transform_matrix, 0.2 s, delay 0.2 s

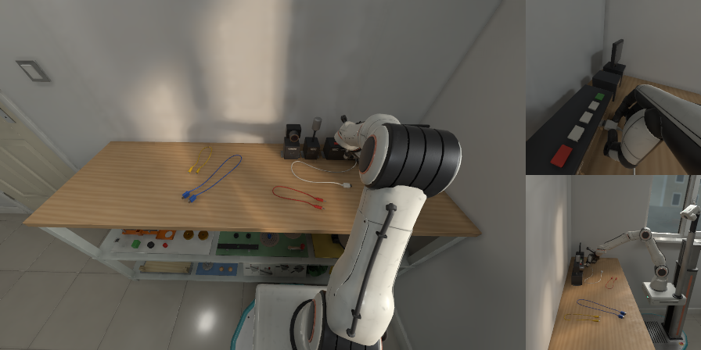R 729 -275 34, 45 -1 -90, 1 -100 1, 4, tips 24 49 154, 25 85 156, 9 65 88, -14 61 79, -31 59 72. Base. Camera 23 158 614, 71 2 -71, 3 -100 0
matrix: 0.895 0.007 0.446 0.729 0.012 -1.000 -0.009 -0.275 0.446 0.013 -0.895 0.034; gripper: 0.004; thumb: 0.024 0.049 0.154; index: 0.025 0.085 0.156; middle: 0.009 0.065 0.088; ring: -0.014 0.061 0.079; little: -0.031 0.059 0.072
base: 0.000 0.000 0.000

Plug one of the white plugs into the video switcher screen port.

matrix: 0.877 -0.004 0.481 0.737 0.004 -1.000 -0.016 -0.274 0.481 0.016 -0.877 0.034; gripper: 0.000; thumb: 0.028 0.070 0.145; index: 0.029 0.065 0.145; ring: -0.015 0.062 0.078
